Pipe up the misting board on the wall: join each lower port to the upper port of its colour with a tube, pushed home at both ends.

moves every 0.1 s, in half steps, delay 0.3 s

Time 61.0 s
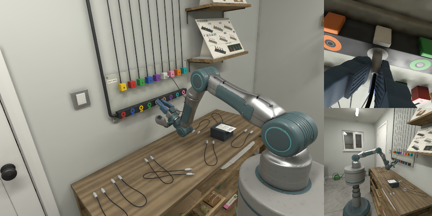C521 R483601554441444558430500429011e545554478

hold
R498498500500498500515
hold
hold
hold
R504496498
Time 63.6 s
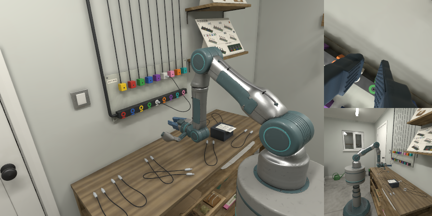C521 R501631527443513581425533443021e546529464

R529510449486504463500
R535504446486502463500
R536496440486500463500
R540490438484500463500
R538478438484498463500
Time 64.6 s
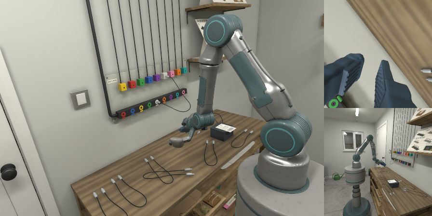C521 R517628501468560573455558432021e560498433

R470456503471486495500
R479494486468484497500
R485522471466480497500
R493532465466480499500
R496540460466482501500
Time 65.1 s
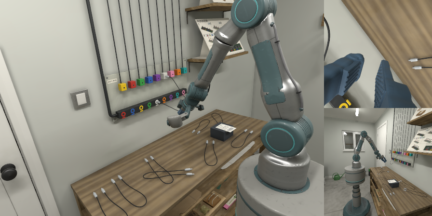C521 R512614500467578553468544416021e574490421

R496546458464482505500
R496554456465482507500
R498554454467484509500
R498544462475488508500
R499528472483492508500
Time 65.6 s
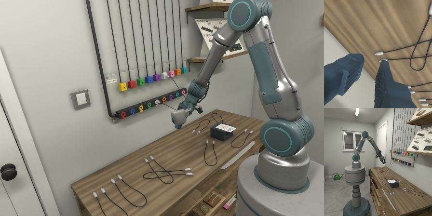C521 R510625491458589521483515403021e572493430

R500514484490496505500
hold
hold
hold
B500498500
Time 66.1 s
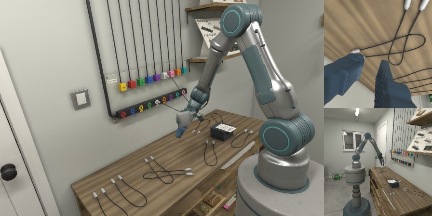C521 R510632485453588505489500401021e570496437

B500492500
B500484500
B501474500
B501465500
B501457500
B501450500
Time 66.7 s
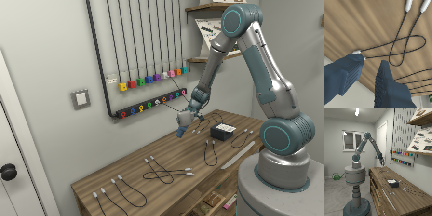C521 R512632488453588506489500401021e574496441

B501444500
B501438500
B501433500
B501429500
B501427500
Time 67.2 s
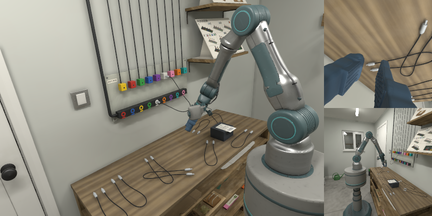C521 R529632506453588505489500401021e591496460

B502425500
B502425500
B501426500
B501428500
B501431500
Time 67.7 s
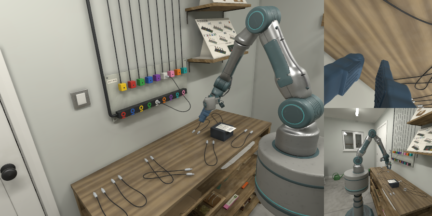C521 R553632534453588505489500401021e616496488

B501435500
B501440500
B501446500
B501453499
B501461499
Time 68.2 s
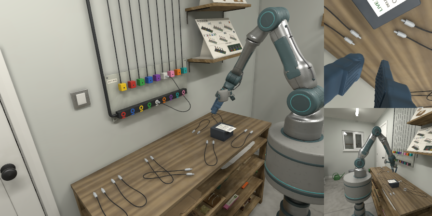C521 R577632560453588505489500401021e639496514

B501470500
B501478500
B500487500
hold
hold
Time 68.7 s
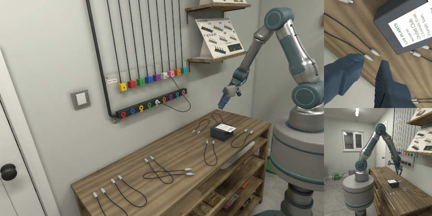C521 R591632576453588505489500401021e652496528

R500498496
hold
hold
hold
hold
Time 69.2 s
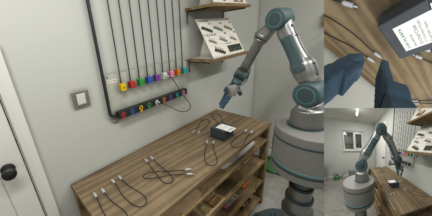C521 R592632577453588505489500401021e653496529

R512500481494494501500
R523504466488488501500
R515514464482478504500
R493524473480470504500
R470532485480466504500
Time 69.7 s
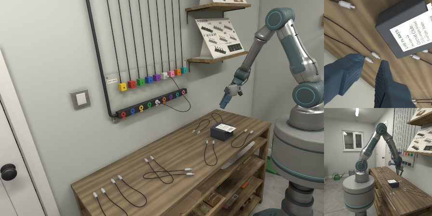C521 R594632574452588500493496400021e654496529

R457536494482466504500
R446540503484464506500
R438542508486464505500
R435544510490462505500
R433546512492462505500
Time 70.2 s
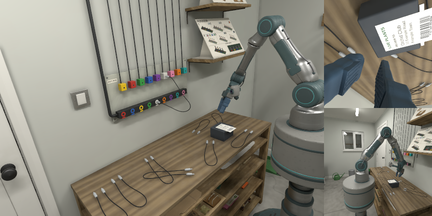C521 R587641571453584472522480404021e645507544

R437542510494462505500
R443538510494462503500
R447536509496462502500
R447540511498462502500
R445540511500462502500
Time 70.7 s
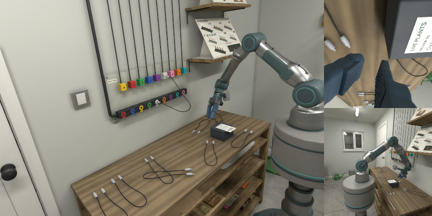C521 R571652574465580451553474419021e630528556

R445540513500464502500
R455532510502472502500
R469524507504480502500
R486508501
R496502500502498500500
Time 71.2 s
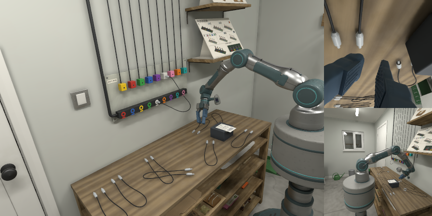C521 R557663578482578441576473441021e617550561

R502498498500500500500
R500498498
hold
R500498498
R498510496492502505500
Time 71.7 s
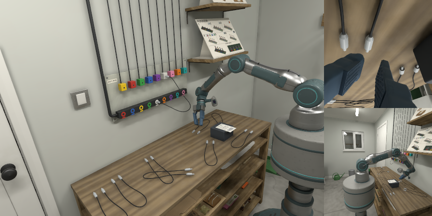C521 R555664578485579441579474445021e615554561

R495524492485504511500
R493542489478506518500
R491548487474506521500
R493542491481504514500
R495530492
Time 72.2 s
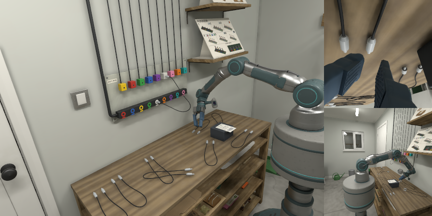C521 R554669577478572434580474445021e616561564

R497516494
R500512496
R502508498
R502508496500500498480
hold
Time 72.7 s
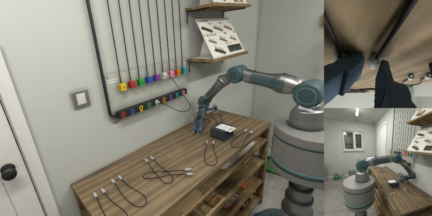C521 R552676576472565429580475446020e616571567

hold
hold
hold
hold
R502502496500500500500
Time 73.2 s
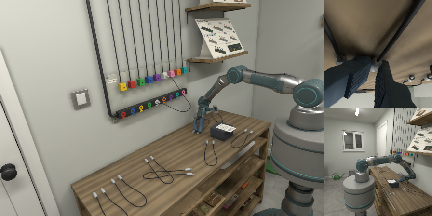C521 R552677576473565429580475446010e616572567

R502496496
R504488496
R504474498
R504462502
R505452506
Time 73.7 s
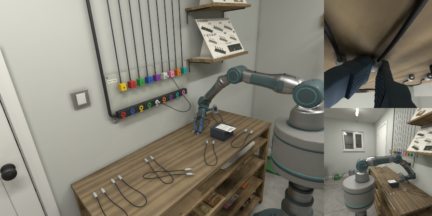C521 R553676576473565429580474446010e616571566

R507446507
R507446507
R506458503
R504476502
R502490500
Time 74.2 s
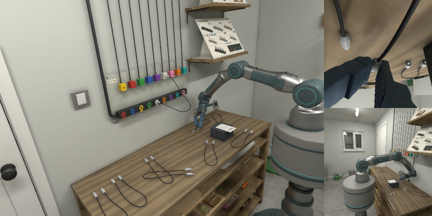C521 R554665577472565429580475446010e618562566

hold
hold
R511480485500506500500
R523460472502512500500
R538438458504518500500
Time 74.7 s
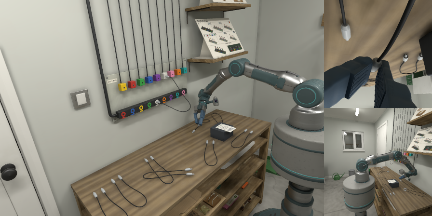C521 R554662578473565429580474446010e618561566

R547426447504522500500
R549420445504526500500
R549418445504526500500
R543414448504524500500
R537410448504524500500
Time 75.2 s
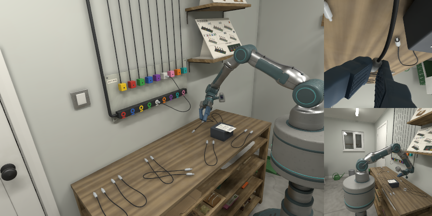C521 R563648568461567437570477432010e627533558

R531406451502526500500
R526404453502528500500
R518400456504526500500
R510396459504526500500
R503394464504526500500
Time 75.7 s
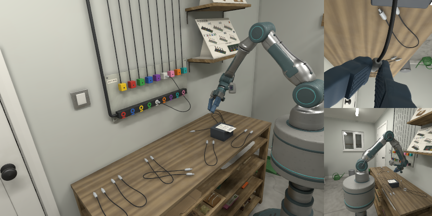C521 R572626556447569451551480416010e642506540

R497394468504526500500
R489394473504526500500
R486392475504526502500
R482392478504526502500
R480392480504526502500
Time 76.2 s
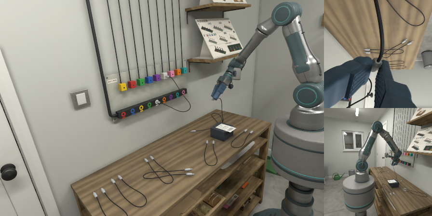C521 R572599547438571468529483406010e658489514

R480392480502524502500
R480392480504526502500
R478392482504528502500
R476392484504530502500
R473406493504534502500
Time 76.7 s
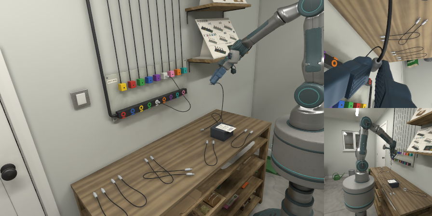C521 R567573542432572486507487401010e674484493

R470422503506536499500
R460452522506538501500
R450482543506538501500
R445522560506534501500
R448550569506528501500
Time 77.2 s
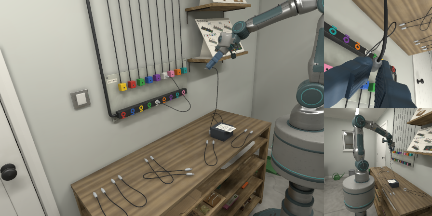C521 R560551542432573511477492403010e682484486

R455564575504526502500
R457562578504526502500
R458554584506528501500
R456548589506528501500
R454542591506528501500
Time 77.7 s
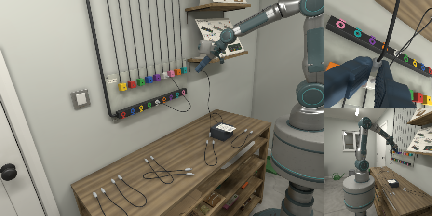C521 R546563559437572530453496412010e665485496

R456536591504528502500
R465526576504524500500
R479518554504516500500
R493506529
R503502512502504502500
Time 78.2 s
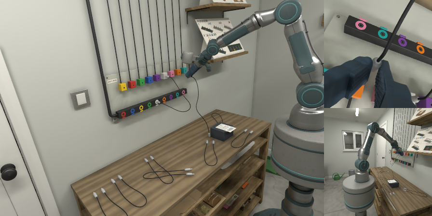C521 R533573581446570547434499425010e646492507

R506498501
hold
hold
hold
hold
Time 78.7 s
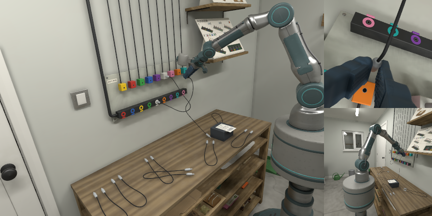C521 R532574584447569550431500427010e643493509

R506498501
hold
hold
R504498500
hold
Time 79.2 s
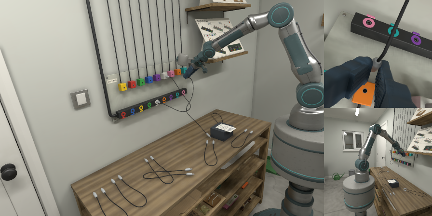C521 R532574585447569550431500427010e643493509

hold
hold
R502496500
R496486502
R489476507500498500500
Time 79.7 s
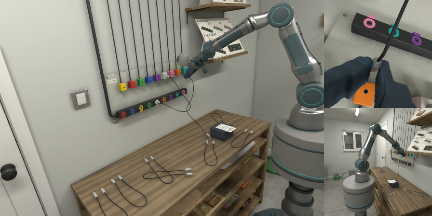C521 R532574585447569550431500427010e643493509

R481464514
R478460518500498500500
R478470518
R482484518
R484494520
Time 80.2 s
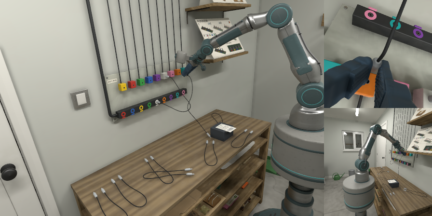C521 R529568588447569549432500427010e641494510

R486496519
R489496515
R491496513
R491498513
R493498511
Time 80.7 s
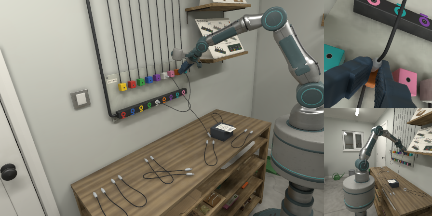C521 R525567591447570549432500427010e637496513

hold
hold
R498498504
R502498500502498502510
R504498500502498502509
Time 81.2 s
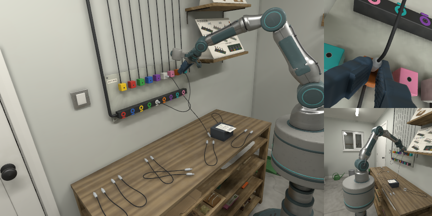C521 R524567592448570549432500427010e637497514

hold
hold
R504500500
R506508495500502500500
R509516491500504500500
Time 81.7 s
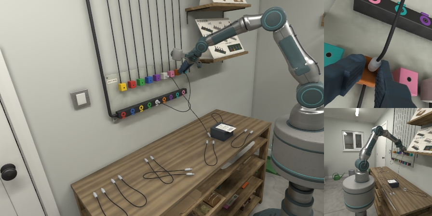C521 R524567592447569549433500426019e638496513

R511520491500504500500
R511514493500504500500
R510508495
hold
hold
